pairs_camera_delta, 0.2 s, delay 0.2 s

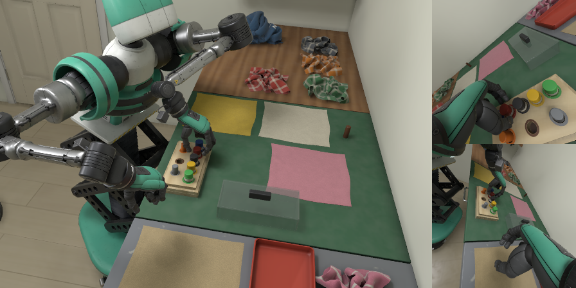R -167 139 905, -4 79 61, 70 -41 58, 33, tips 15 23 125, 23 71 126, 6 71 125, -10 40 66, -21 39 59. L -59 17 1200, -5 79 61, -100 -9 4, 34, tips 14 -22 124, 24 -71 125, 6 -71 125, -10 -40 63, -22 -39 58. Base. Camera 1643, 5 -79 -60

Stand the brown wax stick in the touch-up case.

R: grip=+1 thumb thumb_x=+0 thumb_y=+0 thumb_z=+0 index index_x=+0 index_y=+0 index_z=+0 middle middle_x=+0 middle_y=+0 middle_z=+0 ring ring_x=+0 ring_y=+0 ring_z=+0 little little_x=+0 little_y=+1 little_z=-1 | L: position x=+0 y=-4 z=-3 grip=+6 thumb thumb_x=+1 thumb_y=+3 thumb_z=+0 index index_x=+0 index_y=-3 index_z=+0 middle middle_x=+0 middle_y=-3 middle_z=+0 ring ring_x=+0 ring_y=+0 ring_z=+2 little little_x=+1 little_y=+0 little_z=+1 | base forward=+0 left=+0 turn_left=+0.0
